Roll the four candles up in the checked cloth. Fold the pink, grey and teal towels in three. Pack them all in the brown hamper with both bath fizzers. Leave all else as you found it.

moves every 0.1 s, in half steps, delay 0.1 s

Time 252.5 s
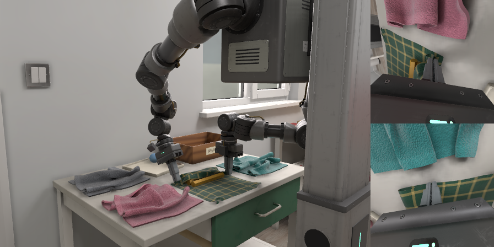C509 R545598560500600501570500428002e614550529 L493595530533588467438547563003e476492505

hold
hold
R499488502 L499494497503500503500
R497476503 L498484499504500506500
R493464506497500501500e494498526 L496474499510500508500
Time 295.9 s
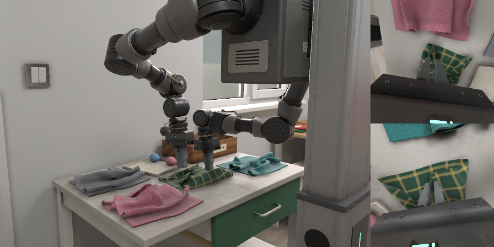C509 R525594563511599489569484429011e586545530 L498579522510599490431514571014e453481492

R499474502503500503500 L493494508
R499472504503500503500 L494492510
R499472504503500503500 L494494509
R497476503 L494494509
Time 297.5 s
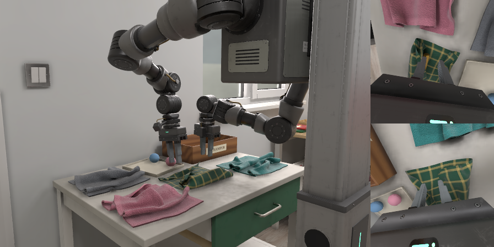C509 R522580572496600503569505428030e589546533 L490577533511599488431516571030e456477496

R483506547525500523500 L471514540497500497500
R485514543523500522500 L475522535496500499500
R488518534520500519500 L481524527498500499500
R492518525514500514500 L486520518498500499500
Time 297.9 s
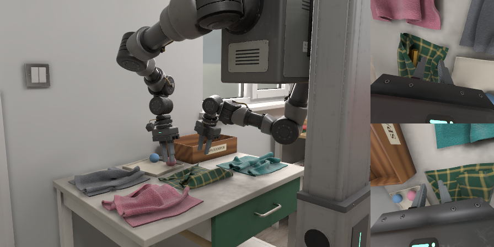C509 R518580582480596521567529431030e597547537 L484580541514598485432520570030e462479502

R496512511507500509500 L493512508
hold
hold
hold
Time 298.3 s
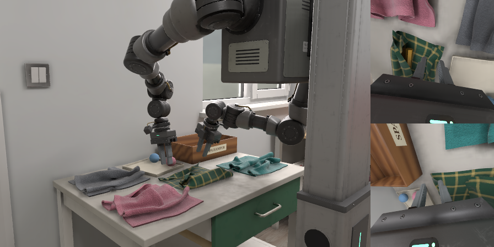C509 R517583585473593527564538433030e601547538 L482583544514598484432521570030e466481504

hold
R501504503500500500494 L505504504505500504508
R500508504 L512510507511500509500
R500516506501500498500 L522516509519500516500
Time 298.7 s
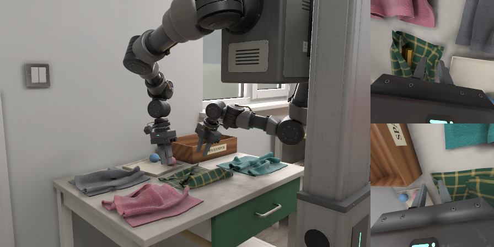C509 R517583585473593527564538433030e601547538 L482583544513598486432519570032e465481503

R499520508 L528518511523500522500
R500520511 L532518513526500526500
R500520511 L532518513525500523500e509510504
R499516508 L526514510520500519500
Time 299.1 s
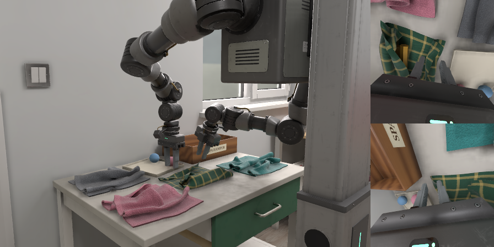C509 R517587587474593527565537433024e601547539 L487586546499600501430498572038e464483502

R500512506 L518510509516500513500
R499506502 L511504504510500508500
R500502500
hold
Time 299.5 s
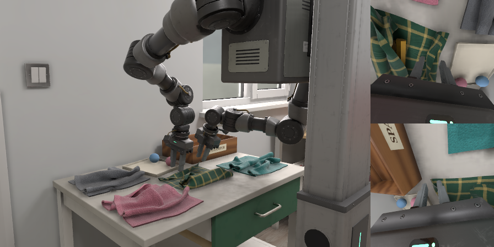C509 R517589588474593527564537433024e601547540 L492589548488598513431483570038e466484503

hold
R500504500 L508502507498500499489
R500506500 L516506513
R499510502 L525510519
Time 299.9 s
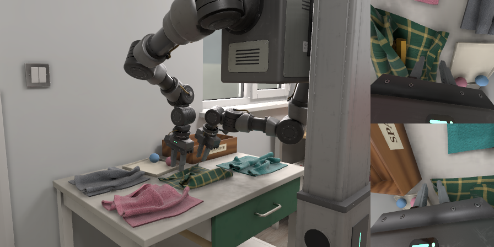C509 R517589588474593527564537433024e601547540 L492589549488598513431483570036e467485503

R499512504502498501500 L525512519
R499512504 L519514516
R499512504 L509516510
R497512503 L502518505
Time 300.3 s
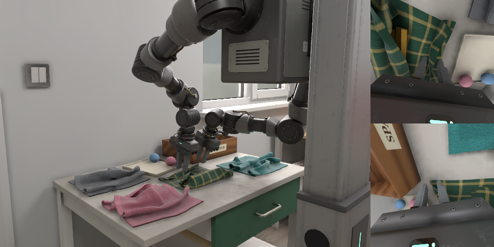C509 R517592589474592527565538434024e601547540 L497591552488599512431483571027e473487506

R495512502 L501518503
R495512502 L501514503
R497512503 L499512502
R497510503 L500510500
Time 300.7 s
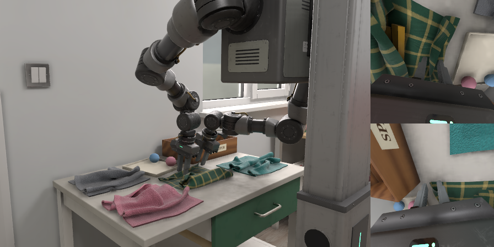C509 R516594589474592527565538434024e601547541 L497595553488599512431483571027e475490506

R497506501 L498508499
hold
R500500500
L500500500
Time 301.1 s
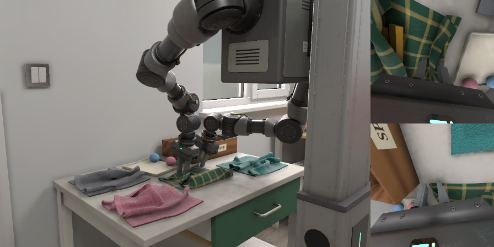C509 R515596590474592527565538434024e600546541 L497596553488599512431483571027e475491506

hold
hold
R500500500500500500496 L500500500500502500496
hold
R500500500500500500496 L500500500500500500496
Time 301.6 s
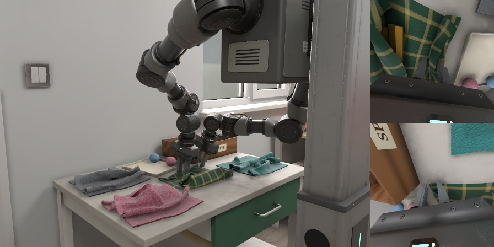C509 R516596590474592527565538434024e600546541 L497596553488599512432483571025e475491506

R500500500500500500496 L500500500500500500496
hold
R500500500500500500496 L500500500500500500496
R500500500500500500496
